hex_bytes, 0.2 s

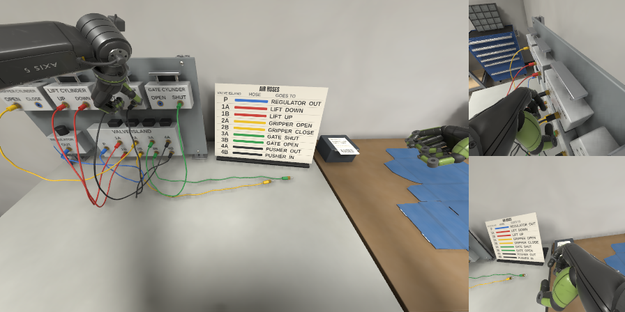R 430 257 313, -77 62 14, 17 -1 99, 15, tips 17 25 106, 17 68 107, 6 43 74, -10 40 66, -21 39 59. L -320 212 484, 13 86 50, 99 -15 0, 15, tips 17 -26 107, 17 -69 108, 6 -43 73, -10 -40 64, -22 -39 57. Base. Camera 1344, 0 65 76, 100 0 0

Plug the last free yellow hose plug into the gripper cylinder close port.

800800800800800800D7180080080080080080080080080080080080080080080076E8756A27AD7D08CBD8080080080080080080080180180C80180280D804800813800800800
